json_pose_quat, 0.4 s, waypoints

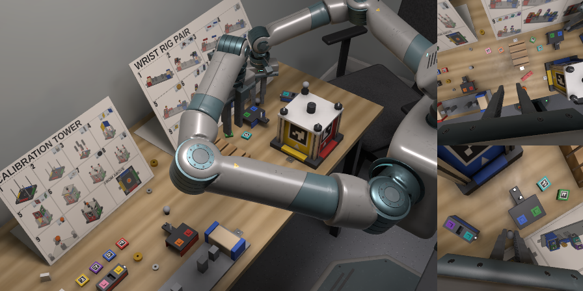R 699 -170 31, 0 1 -100, 67 74 1, 20. L 540 181 258, 0 0 -100, -11 -99 0, 34. Base. Camera -118 1027 1275, 45 -54 -71, -78 -62 -3
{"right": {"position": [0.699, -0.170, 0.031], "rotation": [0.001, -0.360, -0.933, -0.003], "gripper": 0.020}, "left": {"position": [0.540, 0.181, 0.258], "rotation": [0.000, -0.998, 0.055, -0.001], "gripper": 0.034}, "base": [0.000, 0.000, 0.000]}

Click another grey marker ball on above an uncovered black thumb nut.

{"right": {"position": [0.653, -0.173, 0.172], "rotation": [0.001, -0.366, -0.931, -0.003], "gripper": 0.000}}
